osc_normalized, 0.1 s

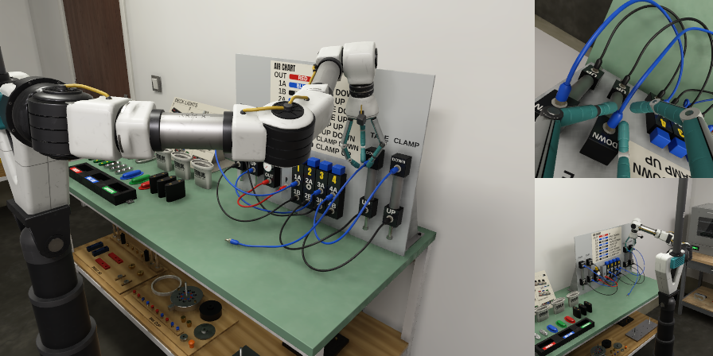R 714 -410 285, 24 1 -97, -2 100 0, 21, tips 0 -17 199, 14 8 199, -16 9 200. Base. Camera -223 -933 668, 67 63 -38, 69 -72 1

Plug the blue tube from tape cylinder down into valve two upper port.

[-0.005, -0.001, 0.006, 0.000, 0.000, 0.000, 0.74, 0.000, -0.014, 0.000, 0.010, 0.010, 0.001, 0.000, 0.000, 0.000, 0.000, 0.000, 0.000]
